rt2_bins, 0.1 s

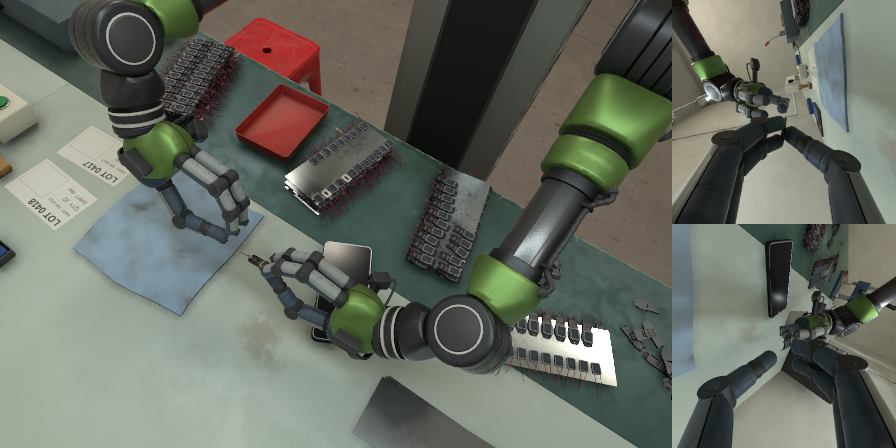R 437 -98 133, 5 86 -50, -41 47 78, 15, tips 0 -17 145, 12 16 146, -12 16 147. L 441 -18 110, 8 -99 6, 33 -3 -94, 0, tips 0 8 144, 12 -7 146, -12 -7 146. Camera 637 151 621, -49 -25 -84, -56 82 9

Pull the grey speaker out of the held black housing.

0 129 129 126 128 128 128 242 128 128 128 128 128 128 128 128 128 128 128 128 128 128 128 255 128 128 128 128 128 128 128 128 128
